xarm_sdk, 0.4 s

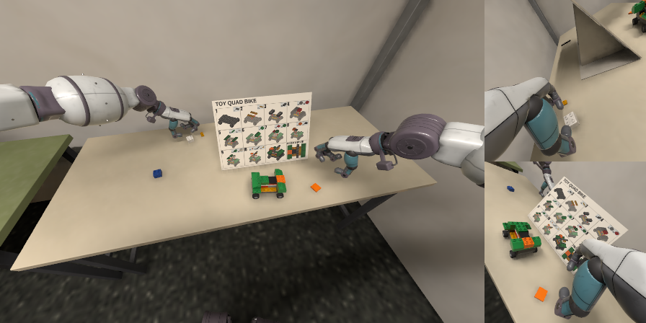R 618 -273 129, 1 0 -100, 74 67 1, 26, tips 24 26 133, 25 90 135, 9 54 93. L 824 365 46, 1 0 -100, -60 80 -1, 25, tips 24 -26 133, 25 -90 135, 9 -54 92. Base. Head 6 51. Camera 217 9 606, 63 7 -77, 11 -99 0
right.set_servo_cartesian([617.5, -272.8, 129.2, 179.7, 0.3, 132.4])
right.set_gripper_position(184)
right.move_thumb(23.9, 26.2, 133.4)
right.move_index(24.9, 90.2, 135.0)
right.move_middle(8.8, 54.3, 92.8)
left.set_servo_cartesian([824.4, 365.0, 45.7, -179.5, 0.4, -143.3])
left.set_gripper_position(180)
left.move_thumb(24.2, -26.4, 133.1)
left.move_index(24.7, -90.3, 135.2)
left.move_middle(9.0, -53.8, 92.3)
base.move(0.0, 0.0, 0.0)
head.move(6.3, 50.7)

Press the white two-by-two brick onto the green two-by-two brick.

right.set_servo_cartesian([618.3, -272.9, 128.4, 179.7, 0.3, 132.4])
right.set_gripper_position(186)
right.move_thumb(23.9, 26.0, 132.8)
right.move_index(24.9, 90.3, 134.9)
right.move_middle(8.5, 54.3, 92.2)
left.set_servo_cartesian([832.3, 357.2, 13.2, -179.5, 0.5, -143.7])
left.move_thumb(24.2, -26.2, 133.1)
left.move_index(24.3, -89.9, 135.1)
left.move_middle(9.0, -54.2, 92.0)
